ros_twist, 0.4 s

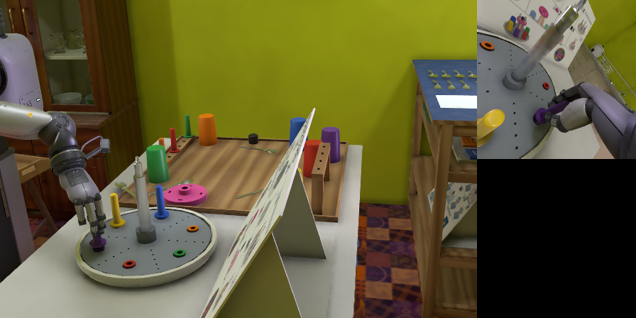R 463 -350 869, 9 -4 -99, 69 -72 10, 8, tips 13 29 103, 19 49 105, 4 50 104, -8 34 55. Base. Camera 944 -1129 1336, -23 90 -37, 97 23 -4

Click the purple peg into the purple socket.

twist: {linear: {x: 0.001, y: -0.001, z: -0.050}, angular: {x: 0.09, y: 0.21, z: -0.01}}
gripper: {position: 0.000}
thumb: {thumb_x: 0.000, thumb_y: 0.000, thumb_z: 0.000}
index: {index_x: 0.000, index_y: 0.000, index_z: 0.000}
middle: {middle_x: 0.000, middle_y: 0.000, middle_z: 0.000}
ring: {ring_x: 0.000, ring_y: 0.000, ring_z: 0.000}
cmd_vel: {linear: {x: 0.000, y: 0.000}, angular: {z: 0.000}}
